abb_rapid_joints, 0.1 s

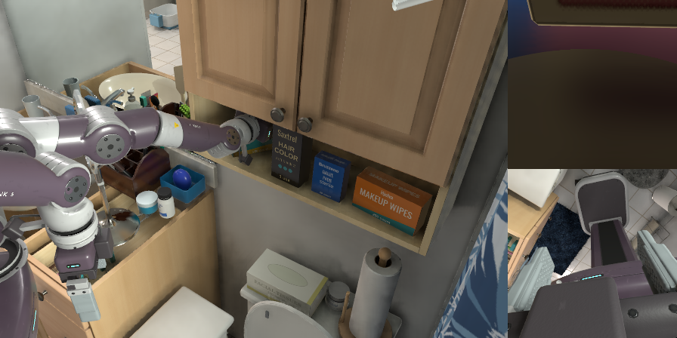R joints -48 12 -8 123 -1 54 49, 284 37 94, 0 0 -100, 0 -100 0, 94. L joints 23 36 56 29 -134 31 133, 692 529 98, 71 70 -12, 68 -71 -16, 88. Torso joints 872. Camera 458 -473 703, 14 78 -61, 99 -17 1
T_ROB_R: MoveAbsJ [-48.4,12.0,-8.3,122.6,-0.7,53.5,48.9], vmax, fine, tool0;
T_ROB_R: g_MoveTo 94.0;
T_ROB_L: MoveAbsJ [22.9,35.6,55.6,28.8,-134.1,30.8,132.7], vmax, fine, tool0;
T_ROB_L: g_MoveTo 88.0;
Set_torso [872.2];

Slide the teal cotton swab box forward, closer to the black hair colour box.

T_ROB_R: MoveAbsJ [-48.5,11.9,-8.3,122.7,-0.7,53.5,48.9], vmax, fine, tool0;
T_ROB_L: MoveAbsJ [22.9,35.4,59.1,24.8,-137.1,32.9,141.5], vmax, fine, tool0;
